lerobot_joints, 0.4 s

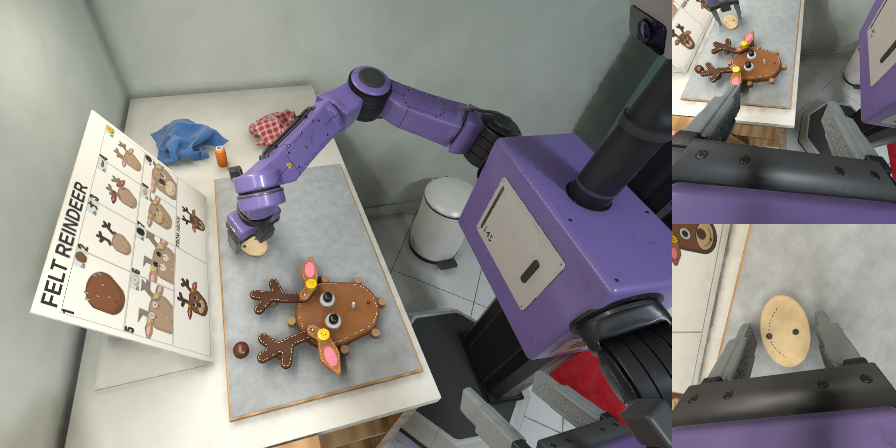R joints 105 28 74 81 50 109 72, 606 -178 33, 19 -28 -94, -83 -56 0, 68. L joints 148 110 74 133 111 103 -79, 303 254 239, 17 -82 -55, -98 -9 -18, 94. Torso joints 583. Base. Camera 539 332 661, -15 -63 -76, -98 17 6
{"right_j1.pos": 104.7, "right_j2.pos": 28.1, "right_j3.pos": 74.3, "right_j4.pos": 80.9, "right_j5.pos": 50.4, "right_j6.pos": 108.9, "right_j7.pos": 72.3, "right_grip.pos": 72, "left_j1.pos": 147.6, "left_j2.pos": 110.1, "left_j3.pos": 73.9, "left_j4.pos": 132.7, "left_j5.pos": 110.7, "left_j6.pos": 103.5, "left_j7.pos": -78.8, "left_grip.pos": 100, "t1.pos": 582.7, "forward.pos": 0.0, "left.pos": 0.0, "turn_left.pos": 0.0}

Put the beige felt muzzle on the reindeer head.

{"right_j1.pos": 104.3, "right_j2.pos": 28.2, "right_j3.pos": 74.3, "right_j4.pos": 81.0, "right_j5.pos": 50.3, "right_j6.pos": 108.5, "right_j7.pos": 72.5, "right_grip.pos": 72, "left_j1.pos": 147.6, "left_j2.pos": 110.1, "left_j3.pos": 73.9, "left_j4.pos": 132.7, "left_j5.pos": 110.7, "left_j6.pos": 103.4, "left_j7.pos": -78.8, "left_grip.pos": 100, "t1.pos": 582.7, "forward.pos": 0.0, "left.pos": 0.0, "turn_left.pos": 0.0}
